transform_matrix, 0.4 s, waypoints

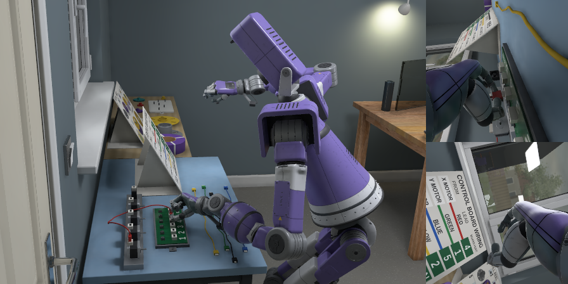R 469 -425 337, 77 -23 -59, 57 67 48, 13, tips 17 27 106, 17 67 108, 7 43 75, -10 40 66. L 478 106 40, 84 26 -47, -38 91 -17, 3, tips 17 -33 106, 19 -58 108, 7 -45 62, -11 -43 56. Base. Camera 0 1576 843, 20 -92 -32, -97 -22 3
right matrix: -0.284 0.567 0.773 0.469 0.708 0.668 -0.229 -0.425 -0.646 0.483 -0.591 0.337; gripper: 0.013; thumb: 0.017 0.027 0.106; index: 0.017 0.067 0.108; middle: 0.007 0.043 0.075; ring: -0.010 0.040 0.066
left matrix: -0.382 -0.380 0.842 0.478 -0.326 0.908 0.262 0.106 -0.865 -0.174 -0.471 0.040; gripper: 0.003; thumb: 0.017 -0.033 0.106; index: 0.019 -0.058 0.108; middle: 0.007 -0.045 0.062; ring: -0.011 -0.043 0.056
base: 0.000 0.000 0.000

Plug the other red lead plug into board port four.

right matrix: -0.284 0.567 0.773 0.469 0.709 0.667 -0.229 -0.425 -0.646 0.483 -0.591 0.337; ring: -0.010 0.040 0.065
left matrix: -0.385 -0.380 0.841 0.474 -0.326 0.909 0.261 0.104 -0.863 -0.174 -0.474 0.033; gripper: 0.000; thumb: 0.019 -0.051 0.096; index: 0.022 -0.039 0.095; ring: -0.011 -0.043 0.055
